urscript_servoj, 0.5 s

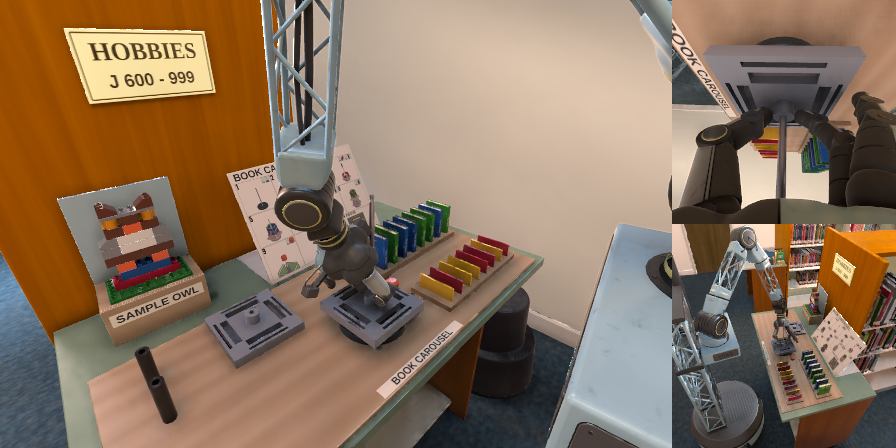R joints -42 41 -29 129 -15 28 40, 507 14 84, -7 -47 -88, 99 -14 0, 28, tips 0 -27 175, 30 97 176, 0 24 177, -30 97 176. Torso joints 548. Camera 183 450 499, 62 -66 -43, -74 -67 -5
servoj([-0.7378, 0.7070, -0.5047, 2.2562, -0.2659, 0.4800, 0.6989])
rq_move(208)
set_thumb([0.000, -0.027, 0.175])
set_index([0.030, 0.097, 0.176])
set_middle([0.000, 0.024, 0.177])
set_ring([-0.030, 0.097, 0.176])
set_torso([0.548])

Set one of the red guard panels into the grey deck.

servoj([-0.7433, 0.6993, -0.5055, 2.2548, -0.2655, 0.4904, 0.6999])
rq_move(184)
set_thumb([0.000, -0.035, 0.175])
set_index([0.030, 0.120, 0.161])
set_middle([0.000, 0.032, 0.178])
set_ring([-0.030, 0.120, 0.161])
